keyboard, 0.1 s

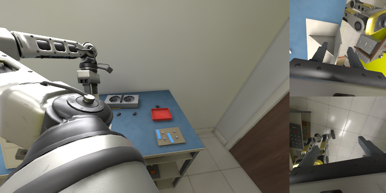R 394 215 -258, 0 100 0, 54 0 -84, 110. L -234 266 345, 6 87 -49, 11 -50 -86, 56. Base. Head 57 36. Camera 1358, 0 58 81, 100 0 0

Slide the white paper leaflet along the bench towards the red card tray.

L> x40
